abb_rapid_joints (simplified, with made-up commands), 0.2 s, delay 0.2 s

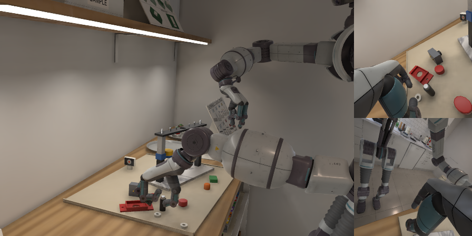R joints 104 39 -105 113 122 -61 -74, 476 -17 1032, 0 0 -100, -69 72 0, 17, tips 22 32 153, 23 84 154, 9 54 92. L joints 14 50 2 98 41 -62 14, 624 567 863, 0 1 -100, -99 -14 0, 17, tips 24 -32 133, 26 -85 135, 9 -54 92. Torso joints 544. Base. Camera 303 1468 1327, 28 -94 -19, -95 -30 5
T_ROB_R: MoveAbsJ [104.2,39.2,-105.0,112.8,121.9,-61.5,-73.6], v10, fine, tool0;
T_ROB_R: g_MoveTo 17.2;
T_ROB_R: Set_thumb [21.7,31.6,152.8];
T_ROB_R: Set_index [22.9,84.4,154.5];
T_ROB_R: Set_middle [8.9,53.9,92.5];
T_ROB_L: MoveAbsJ [13.5,49.6,2.3,97.7,41.3,-61.9,13.9], v10, fine, tool0;
T_ROB_L: g_MoveTo 16.7;
T_ROB_L: Set_thumb [24.5,-32.2,132.7];
T_ROB_L: Set_index [25.6,-84.7,134.8];
T_ROB_L: Set_middle [8.6,-54.0,92.4];
Set_torso [544.0];
Set_base [0.0,0.0,0.0];

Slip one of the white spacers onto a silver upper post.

T_ROB_R: g_MoveTo 16.8;
T_ROB_R: Set_thumb [21.9,31.5,152.8];
T_ROB_R: Set_index [22.8,84.9,154.3];
T_ROB_R: Set_middle [8.8,53.7,92.3];
T_ROB_L: MoveAbsJ [13.4,49.0,1.9,97.0,40.7,-61.0,13.7], v40, fine, tool0;
T_ROB_L: Set_thumb [24.4,-31.7,132.8];
T_ROB_L: Set_index [25.7,-84.7,134.7];
T_ROB_L: Set_middle [8.5,-54.4,92.2];
Set_base [-0.1,0.0,0.0];
